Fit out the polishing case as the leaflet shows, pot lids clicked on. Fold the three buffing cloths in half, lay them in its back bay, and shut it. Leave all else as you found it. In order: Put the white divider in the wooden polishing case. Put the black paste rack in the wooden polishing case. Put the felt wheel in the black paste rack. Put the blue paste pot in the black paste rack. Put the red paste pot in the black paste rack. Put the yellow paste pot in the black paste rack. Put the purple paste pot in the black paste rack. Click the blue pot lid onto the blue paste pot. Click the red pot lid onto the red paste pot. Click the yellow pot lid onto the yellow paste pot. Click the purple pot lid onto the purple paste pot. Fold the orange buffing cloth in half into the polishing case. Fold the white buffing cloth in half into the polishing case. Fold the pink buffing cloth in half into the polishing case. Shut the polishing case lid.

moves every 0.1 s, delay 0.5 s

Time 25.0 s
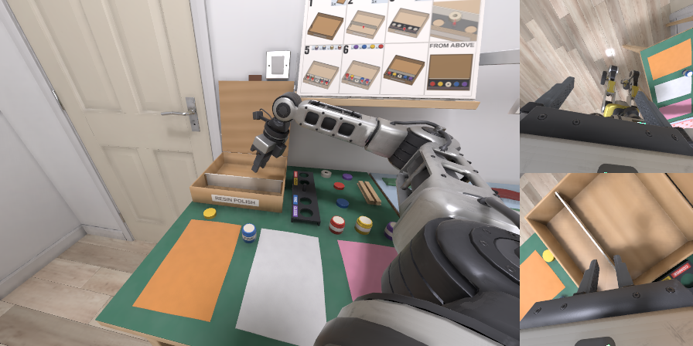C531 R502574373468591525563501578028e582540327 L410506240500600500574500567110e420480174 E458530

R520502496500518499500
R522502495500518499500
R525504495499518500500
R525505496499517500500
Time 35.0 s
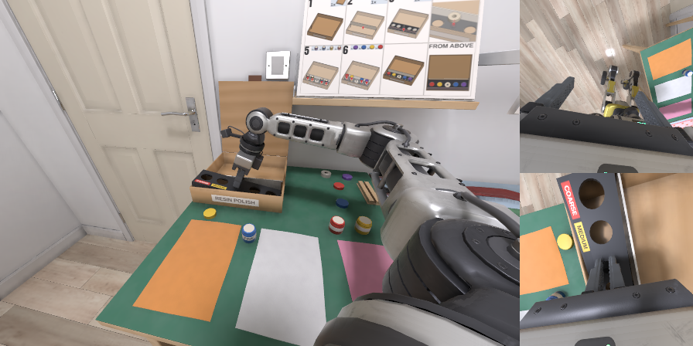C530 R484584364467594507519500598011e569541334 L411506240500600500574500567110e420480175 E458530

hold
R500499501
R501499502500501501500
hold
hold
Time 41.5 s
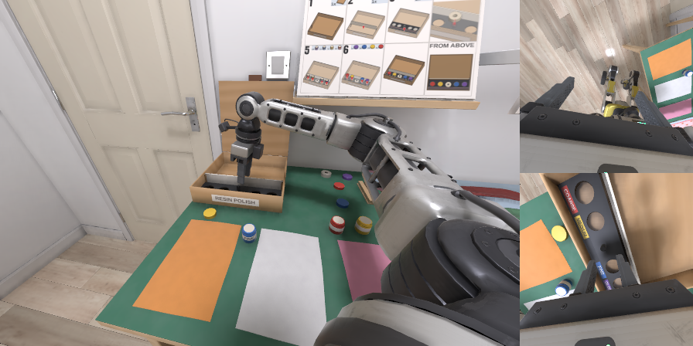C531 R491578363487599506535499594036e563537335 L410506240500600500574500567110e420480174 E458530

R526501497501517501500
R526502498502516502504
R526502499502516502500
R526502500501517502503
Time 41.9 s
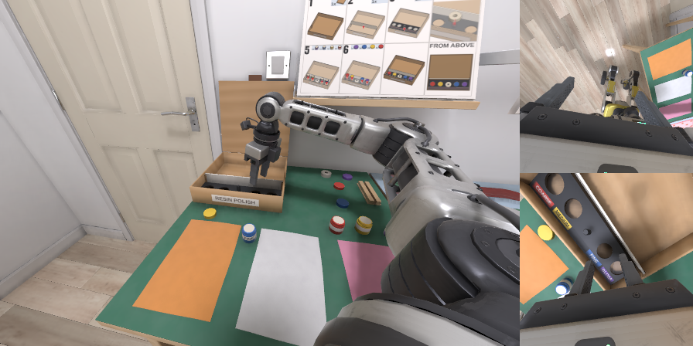C531 R503577362485598511558499581046e575539331 L410506240500600500574500567110e420480174 E458530

R526503501501517501500
R527505502502517501500
R529506504502517501500
R530508505502516500500
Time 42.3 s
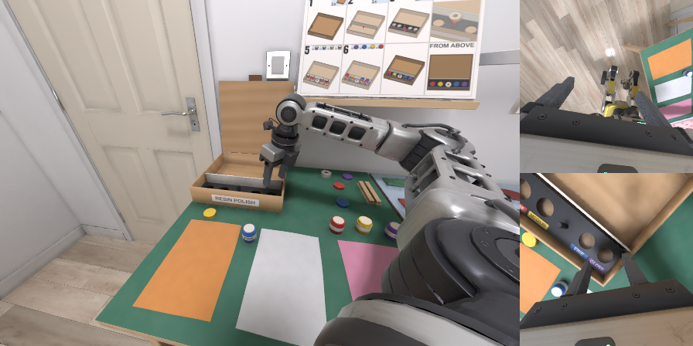C531 R515578361487597518577499564055e586540324 L410506240500600500574500567110e420480174 E458530

R529509506503516500500
R528509508503517501500
R528510509503517501500e512503486
R528510510503516500500e509505488 Le501501501
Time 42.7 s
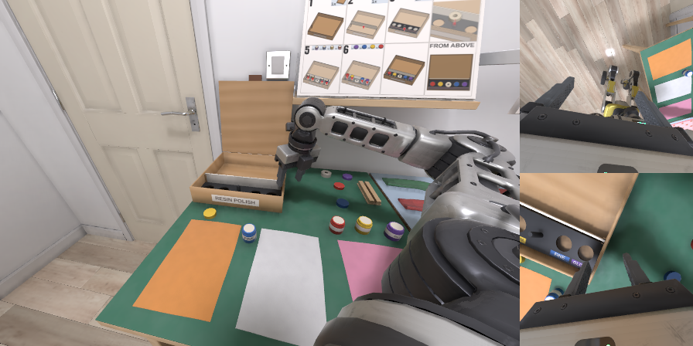C531 R527580361490597523591500541058e594541317 L410506240500600500574500567110e420480174 E458530

R526509512503516500500
R525508515503516501500
R526509520502512500500
R527508526501508500500
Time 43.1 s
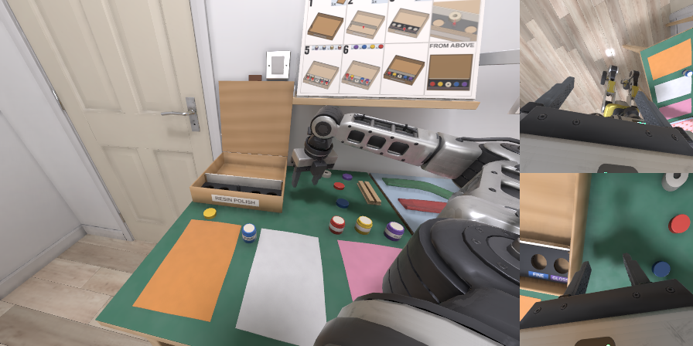C530 R539583364495595529599500516058e601541310 L410506240500600500574500567110e420480175 E458530

R525506532500505500500
R523505535500503500500
R522504536500503500500
R520503535500503499500
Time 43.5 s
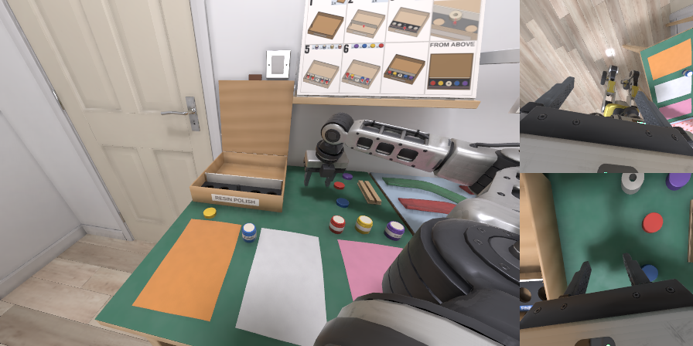C530 R551587370502594534600500492058e604542305 L410506240500600500574500567110e421480175 E458530

R515502528501502499500
R510502519501502500500
R505501510
R501500503
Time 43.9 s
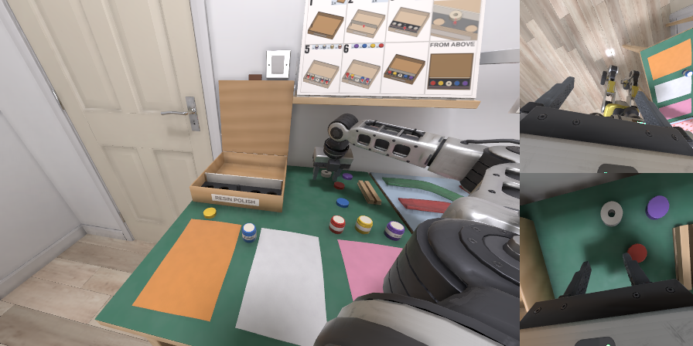C531 R563590385505594533599500484058e603542307 L410506240500600500574500567110e421480175 E458530

hold
hold
R501502504498500500497
R503504507495500501495
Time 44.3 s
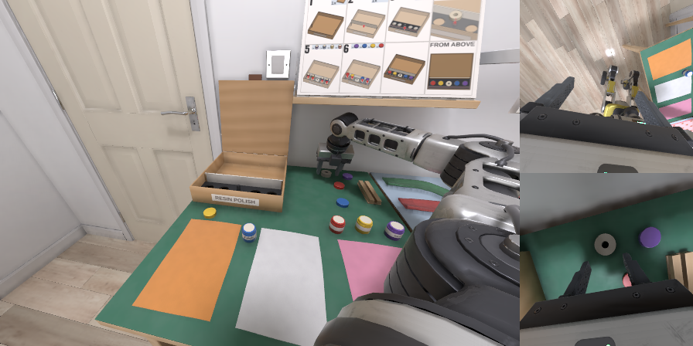C530 R569591395506594533598500480058e598542313 L410506240500600500574500567110e421480175 E458530

R503505510493499501500
R504506512492499501500
R503507511492500501500
R502508509494500501497
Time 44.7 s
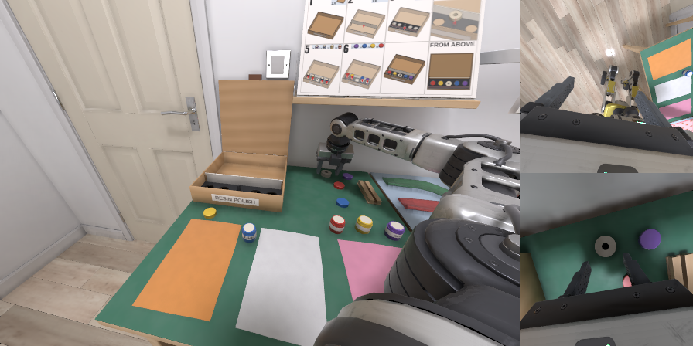C530 R569591396506594533598500481058e598542313 L410506240500600500574500567110e421480175 E458530

R501506506497500501500e490498508
R501504503498500501500e496497504
Re498499502
R500501500
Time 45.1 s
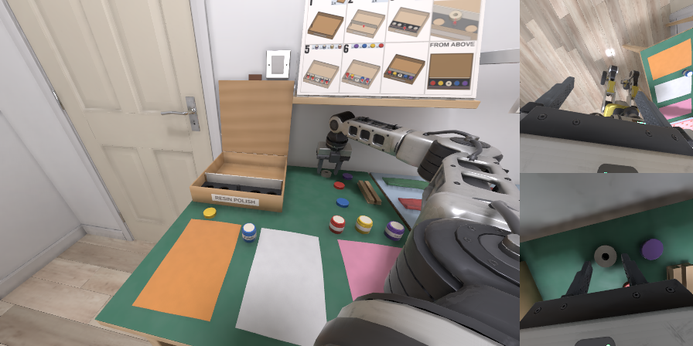C531 R571594401504597522598500481053e592542319 L410506240500600500574500567110e421480175 E458530

hold
R500500500500500500484
hold
hold
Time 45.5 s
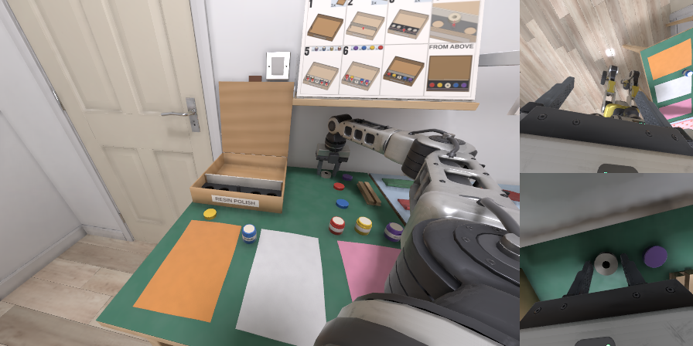C530 R571597403503598517598500481050e587542323 L411507240500600500574500567110e420480174 E458530

hold
hold
hold
R499496497
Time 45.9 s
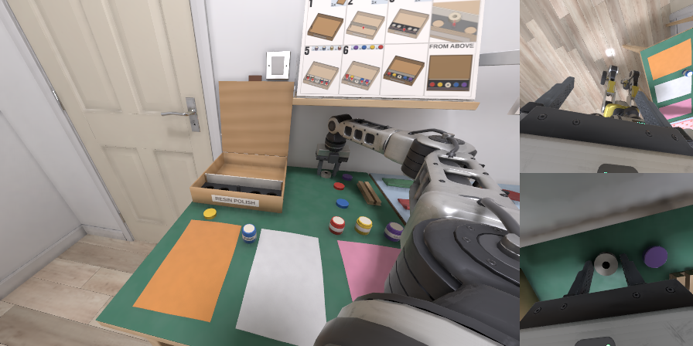C531 R571597403503598517598500481038e587542323 L410506240500600500574500567110e420480174 E458530

R497492492
R488492479
R478495466
R473498460
R472499459
R471499459e512502487
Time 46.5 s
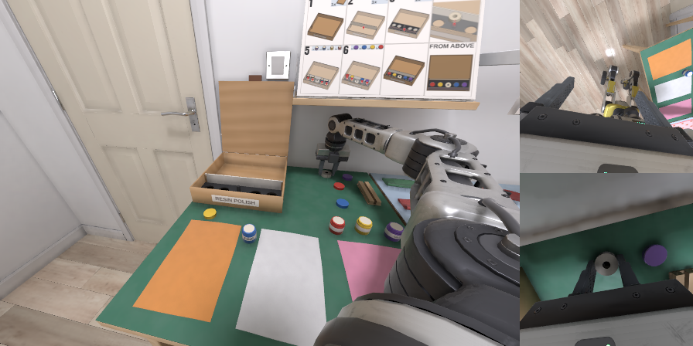C531 R571596402503598517598500482038e588542323 L410506240500600500574500567110e420480174 E458530

R470496459e509503490
R470489462e505501495
R469481466e500499501
R469475470
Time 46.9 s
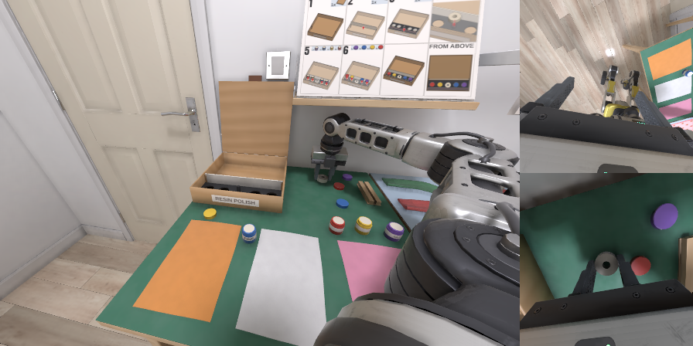C530 R561594387503598518598500482038e595542316 L410506240500600500574500567110e420480174 E458530

R468471475
R463475483
R456482490e471494526
R452491498e466492528
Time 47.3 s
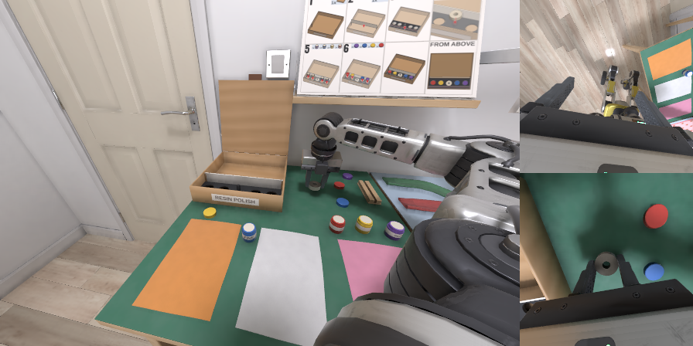C531 R548589370503598518598500482038e599542312 L411505240500600500574500567110e421480175 E458530

R450498503500500500500e462492527
R450501505e460493525
R450500506
R450500505
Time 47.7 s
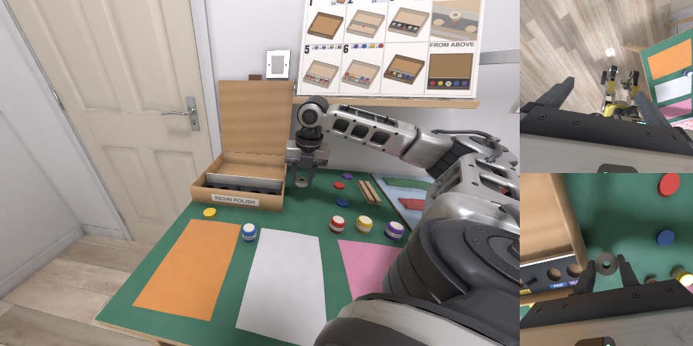C530 R532578361503598517598500481038e594541317 L411506240500600500574500567110e421480175 E458530

R452501505
R459504505
R468506505
R478505504
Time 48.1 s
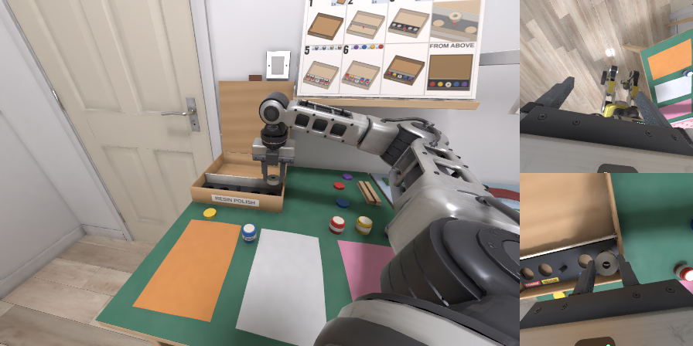C531 R510577362504599517598500481038e578538329 L410506240500600500574500567110e421480174 E458530

R486504503
R493503501
hold
hold
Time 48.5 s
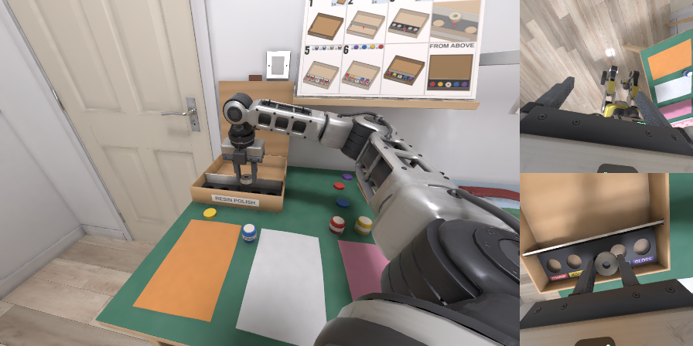C531 R491579364504599517598500481038e559537336 L410506240500600500574500567110e421480174 E458530

hold
R500501500
R500503500
R500505500
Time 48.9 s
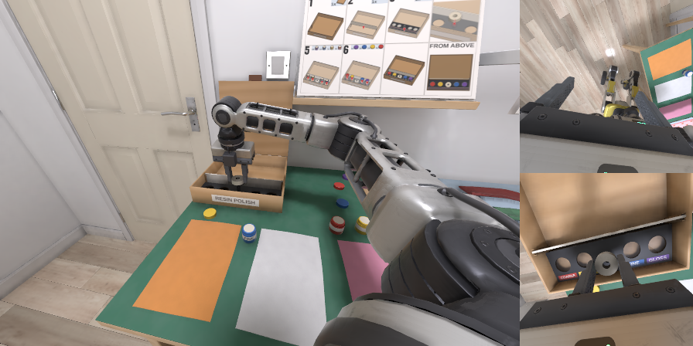C531 R485580365503598517598500481038e552537338 L411506240500600500574500567110e421480174 E458530

R500506500
R500505500
R500505500
R499506500
R500506500
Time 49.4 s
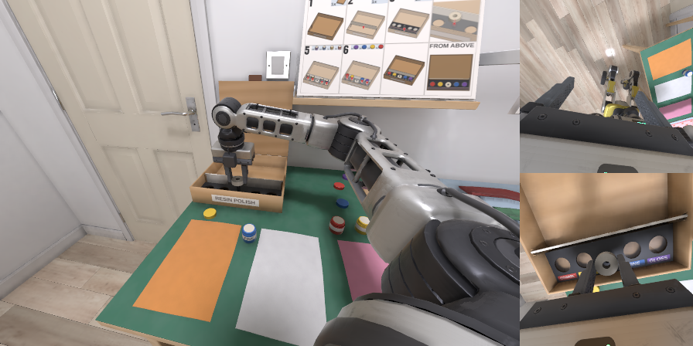C531 R485581365503598517598500481038e552537338 L410506240500600500574500567110e421480174 E458530

R500506500
R500507500
R500506500
R500505500
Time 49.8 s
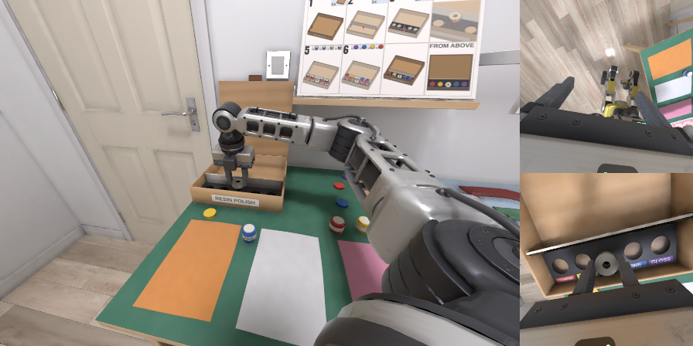C531 R485584365503598517598500481038e553538338 L410506240500600500574500567110e421480174 E458530

R500505500
R500506500
R500506500
R500506500
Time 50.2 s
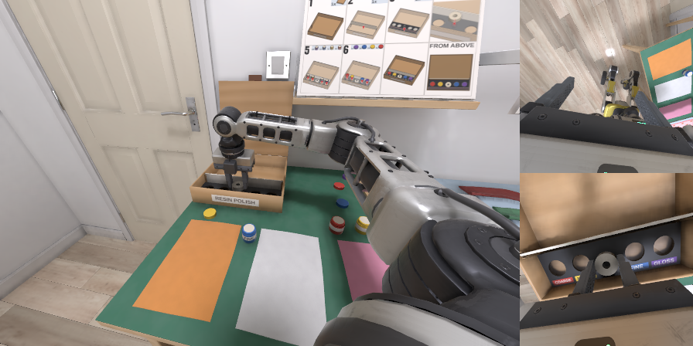C531 R485586365503599517598500481038e553539338 L410506240500600500574500567110e421480174 E458530

R500505500
R500505500
R500505500e499499500
R500506500e500499500
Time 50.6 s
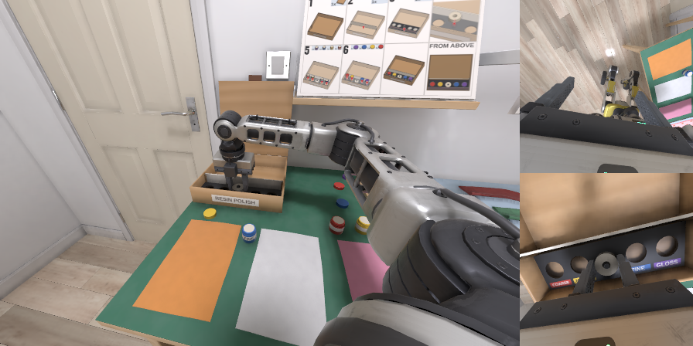C530 R485589365503598517598500481038e553540338 L410506240500600500574500567110e420480174 E458530

R500501500e501502500
Re500502500
hold
hold
